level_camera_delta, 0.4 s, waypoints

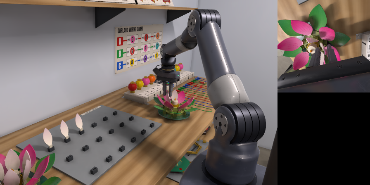R 167 417 1139, 6 100 -2, -83 6 56, 22. Base. Camera 525, 1 34 94, 100 -4 0

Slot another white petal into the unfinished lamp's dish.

R496479498500500500500 B500500500
